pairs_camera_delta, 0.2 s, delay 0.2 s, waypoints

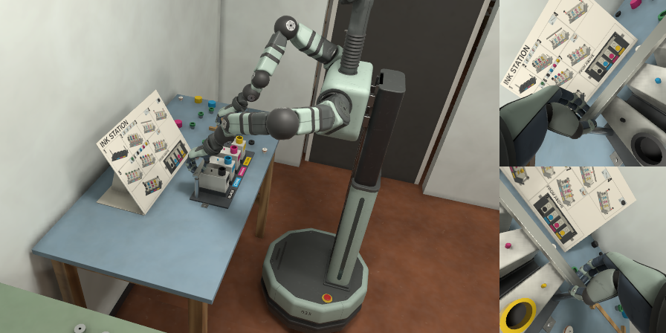R -103 -157 1756, -7 80 60, -98 -18 13, 15, tips 13 25 104, 18 53 105, 3 53 105, -11 52 102. L -183 7 1525, -7 80 59, 95 25 -22, 15, tips 12 -25 104, 17 -53 105, 3 -53 105, -10 -52 102. Base. Camera 1864, 7 -80 -59

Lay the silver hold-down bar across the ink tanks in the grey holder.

R: position x=+0 y=+2 z=+2 rotation rx=-0.2 ry=-0.4 rz=-0.3 grip=-15 thumb thumb_x=+1 thumb_y=+17 thumb_z=-6 index index_x=-1 index_y=-7 index_z=-2 middle middle_x=+0 middle_y=-5 middle_z=-2 ring ring_x=+1 ring_y=-3 ring_z=-1 | L: position x=+0 y=+2 z=+1 rotation rx=-0.4 ry=-0.1 rz=-0.4 grip=-15 thumb thumb_x=+1 thumb_y=-18 thumb_z=-5 index index_x=+0 index_y=+11 index_z=-3 middle middle_x=+0 middle_y=+4 middle_z=-1 ring ring_x=+0 ring_y=+1 ring_z=+0 | base forward=+0 left=+0 turn_left=+0.0
